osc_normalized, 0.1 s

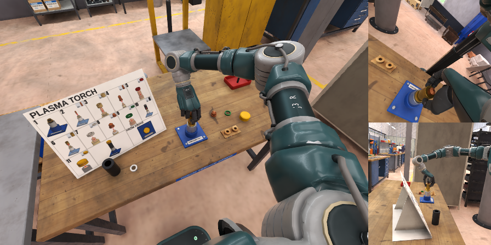R 503 -235 140, 0 -1 -100, -100 2 0, 26, tips 15 26 124, 24 67 125, 6 66 125, -10 40 62, -21 39 56. Base. Head -24 53. Camera 123 -34 660, 55 -24 -80, -40 -92 0

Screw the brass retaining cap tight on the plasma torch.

[0.000, 0.000, 0.000, 0.001, 0.004, -0.291, 0.78, 0.000, 0.000, 0.000, 0.000, 0.000, 0.000, 0.000, 0.000, 0.000, 0.000, 0.000, -0.008, 0.000, 0.000, 0.000, 0.000, 0.000, 0.000, 0.000, 0.000]
